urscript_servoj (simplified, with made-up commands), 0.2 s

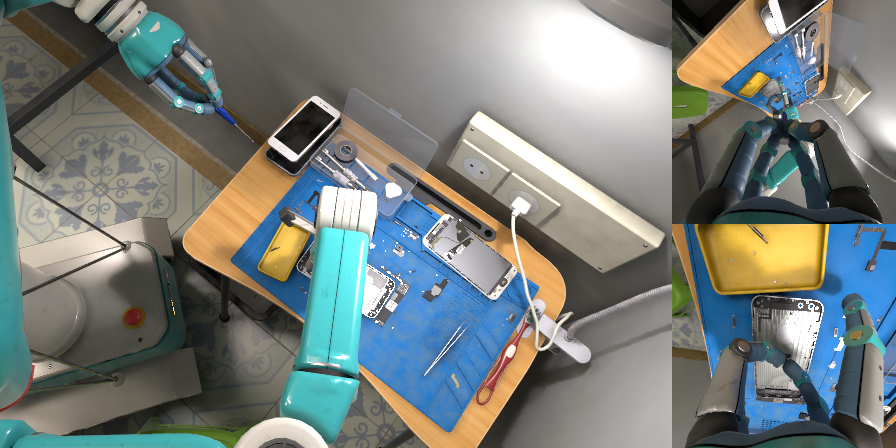R joints 104 46 -80 89 88 -81 66, 574 -129 31, -1 0 -100, 100 -2 -1, 2, tips 0 -7 111, 79 0 120, 0 8 111, -86 0 117. L joints 80 47 -24 144 -115 99 141, 452 88 230, 50 -51 -70, 67 74 -5, 4, tips 0 8 123, 9 0 123, 0 -9 123, -10 0 124. Torso joints 42. Base. Camera 474 -329 785, 15 33 -93, 95 -30 5
right: servoj([1.8105, 0.8108, -1.3896, 1.5499, 1.5420, -1.4144, 1.1543])
right: rq_move(251)
right: set_thumb([0.000, -0.007, 0.111])
right: set_index([0.079, 0.000, 0.120])
right: set_middle([0.000, 0.008, 0.111])
right: set_ring([-0.086, 0.000, 0.117])
left: servoj([1.3985, 0.8234, -0.4156, 2.5095, -2.0149, 1.7205, 2.4675])
left: rq_move(247)
left: set_thumb([0.000, 0.008, 0.123])
left: set_index([0.009, 0.000, 0.123])
left: set_middle([0.000, -0.009, 0.123])
left: set_ring([-0.010, 0.000, 0.124])
set_torso([0.042])
set_base([0.000, 0.000, 0.0000])

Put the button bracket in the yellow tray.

right: servoj([1.8174, 0.8079, -1.3858, 1.5629, 1.5458, -1.4230, 1.1230])
right: rq_move(254)
right: set_thumb([0.000, -0.004, 0.109])
right: set_middle([0.000, 0.003, 0.107])
left: rq_move(255)
left: set_thumb([0.000, 0.000, 0.118])
left: set_index([-0.003, 0.001, 0.116])
left: set_middle([0.002, 0.003, 0.116])
left: set_ring([0.003, 0.001, 0.117])
set_base([0.000, 0.000, 0.0004])
